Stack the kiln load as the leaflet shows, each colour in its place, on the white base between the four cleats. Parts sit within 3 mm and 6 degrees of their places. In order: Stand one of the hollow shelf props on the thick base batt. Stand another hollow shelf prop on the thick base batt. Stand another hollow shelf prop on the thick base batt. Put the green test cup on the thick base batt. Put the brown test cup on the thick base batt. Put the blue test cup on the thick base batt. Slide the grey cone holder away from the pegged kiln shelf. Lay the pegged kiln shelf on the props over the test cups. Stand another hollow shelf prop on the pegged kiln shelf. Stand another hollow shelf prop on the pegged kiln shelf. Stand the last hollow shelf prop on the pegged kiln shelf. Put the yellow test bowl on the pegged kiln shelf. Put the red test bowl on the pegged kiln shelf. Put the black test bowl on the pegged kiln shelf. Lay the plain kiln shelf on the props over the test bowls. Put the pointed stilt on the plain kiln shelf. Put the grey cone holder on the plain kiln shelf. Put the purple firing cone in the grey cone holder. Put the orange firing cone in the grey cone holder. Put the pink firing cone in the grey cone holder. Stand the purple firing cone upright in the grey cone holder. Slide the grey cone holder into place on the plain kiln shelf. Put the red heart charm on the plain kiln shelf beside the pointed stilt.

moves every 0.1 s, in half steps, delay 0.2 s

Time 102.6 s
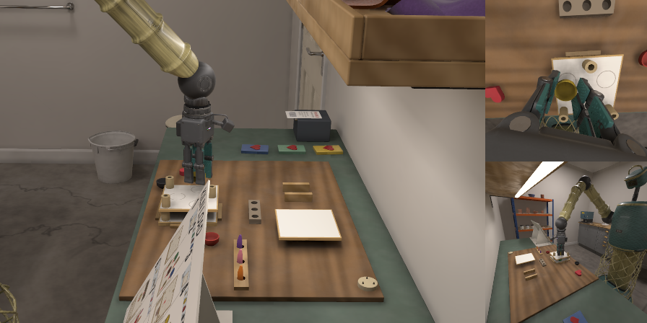C522 R476643580500600500468500405034e398501541

hold
hold
hold
R500510500
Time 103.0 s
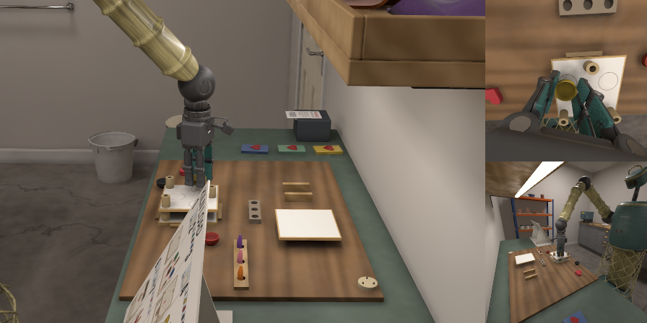C522 R476644580500600500468500405034e398501541

R500520500
R500520500
R500510500500500500513
hold
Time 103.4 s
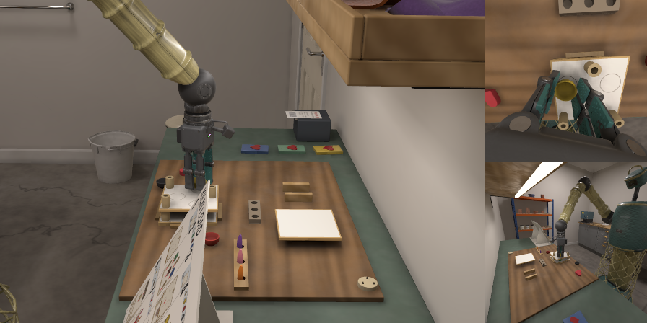C522 R476647579500600500468500405034e399503542

hold
hold
hold
hold
R500478498500500500503
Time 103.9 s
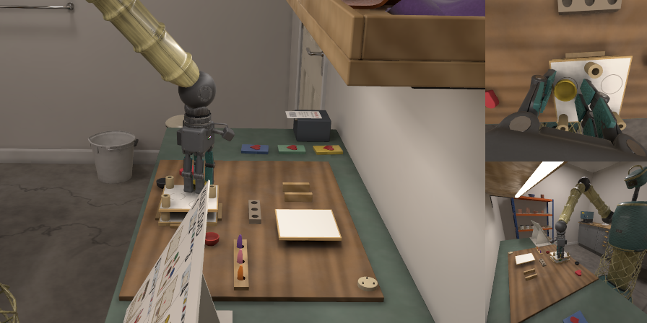C522 R476647579500600500468500405047e400503542

R502458491500498500500
R506450466500492500500
R511456436500486500500e483488436
R518476411500482500500e490502422
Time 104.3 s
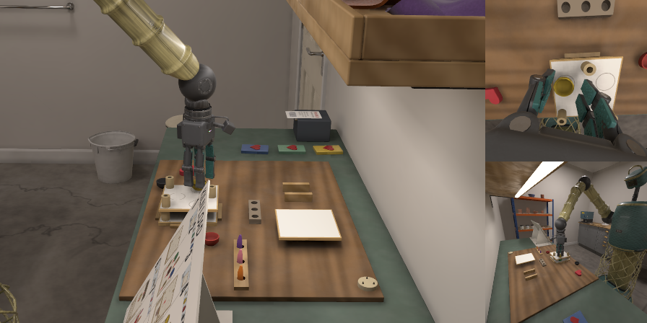C522 R476641578500600500470500405050e398501540

R520500403500480500500e498516422
R520512403500480500500e501522426
R519516405500480500500e501528428
R519518405498478500500e502532430
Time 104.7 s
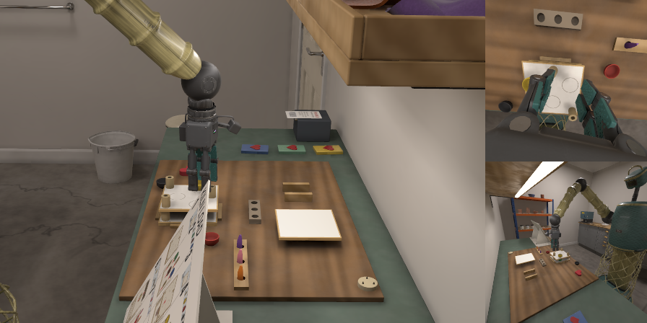C522 R481638557500600500485500401050e396502522

R519524407498480500500
R517536422500484500500
R511544442500488498500
R505538470498492499500
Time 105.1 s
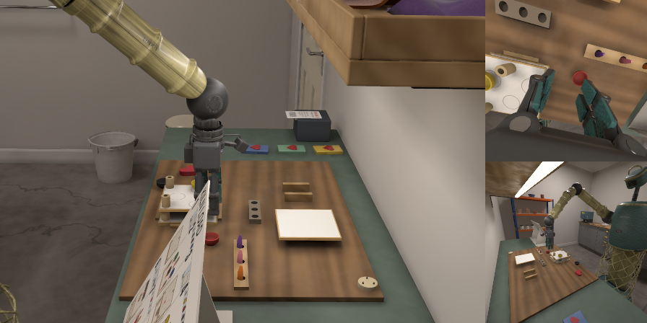C522 R485644537500600501499501400050e396510507

R502526491
R500512500
R498506500500500500500
hold
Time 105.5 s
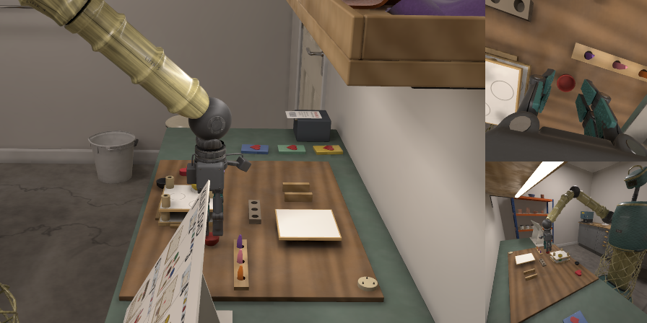C522 R486650533500600500503500400050e398514506

hold
R500500502
hold
hold
